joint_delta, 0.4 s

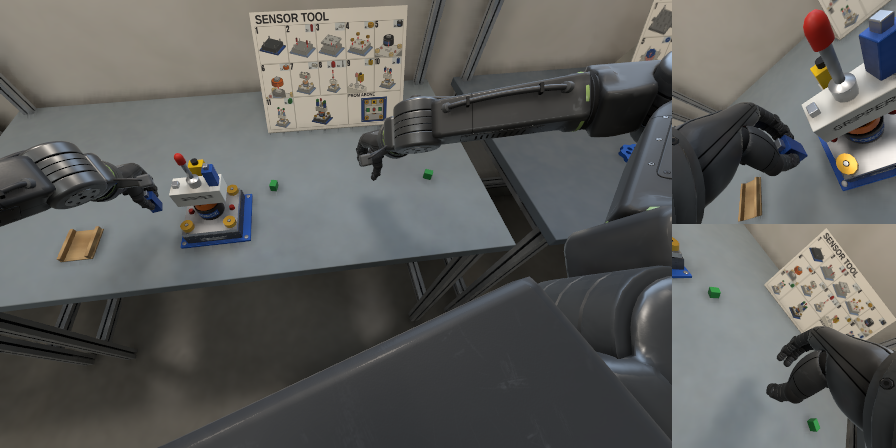R joints 106 67 -125 124 46 -54 75, 489 -263 132, 0 0 -100, 100 -1 0, 33, tips 12 16 105, 19 62 106, 5 62 106, -8 33 56, -18 33 50. L joints 99 45 -117 100 55 -49 70, 589 185 128, 0 0 -100, -100 8 0, 17, tips 13 -24 104, 20 -53 105, 6 -53 105, -9 -36 47, -18 -35 43. Torso joints 746. Base. Head -23 57. Camera 118 -28 583, 50 -21 -84, -39 -92 0

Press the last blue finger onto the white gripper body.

R500500500499500500500501t500500500i500500500r500500499l501500499 L585464538495657474352485t503479493i498510497m499509496r500501500l500500500 B500500500
